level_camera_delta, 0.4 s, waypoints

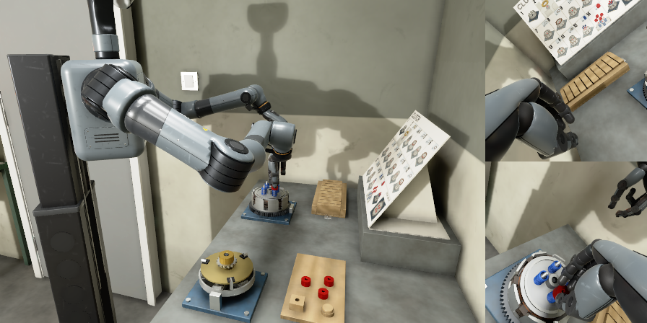R 104 402 1034, 0 100 0, 2 0 100, 10, tips 16 35 122, 25 61 124, 6 62 124, -13 40 64. L 138 319 1283, 0 100 1, -95 0 30, 13, tips 17 -32 124, 25 -62 124, 6 -61 124, -13 -40 66. Base. Camera 524, 0 30 95, 100 1 0

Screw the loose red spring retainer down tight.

R499502503500603500490t502508498i499494498m500495499r500500496 L501501501500500500501t500500500i500500500m500500500r500500500 B500500500
